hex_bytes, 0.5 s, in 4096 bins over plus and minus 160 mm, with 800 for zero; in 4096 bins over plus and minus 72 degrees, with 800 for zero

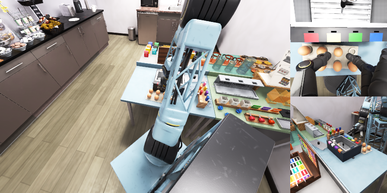R 197 716 686, 10 97 23, 96 -3 -29, 46, tips 0 -36 176, 30 125 157, 0 34 178, -30 122 159. Camera 1584, 0 77 64, 100 0 0

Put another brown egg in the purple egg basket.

7777FE9FD800800800B38800800800800800800800800800800800800
